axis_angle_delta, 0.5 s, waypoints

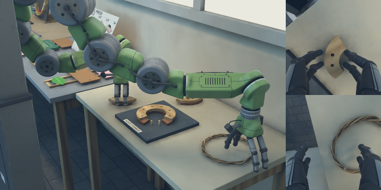R 470 -581 32, 0 0 -100, 19 98 0, 126, tips 19 -74 147, 18 74 147, -18 74 146, -18 -74 147. L 395 49 22, 0 0 -100, 62 78 0, 55, tips 19 35 146, 18 -35 146, -18 -35 146, -18 35 147. Base. Camera -390 -1194 721, 53 73 -42, 81 -59 -2

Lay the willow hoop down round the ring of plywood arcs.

right position: 0.0 0.0 0.0; thumb: 0.0 -0.1 0.0; index: 0.0 0.0 0.0; middle: 0.0 0.0 0.0; ring: 0.0 0.1 0.0
left position: 0.0 0.0 0.0; gripper: 2.4; thumb: 0.0 -0.9 0.0; index: 0.0 0.8 0.0; middle: 0.0 0.8 0.0; ring: 0.0 -0.8 0.0
base: 0.0 0.0 0.0
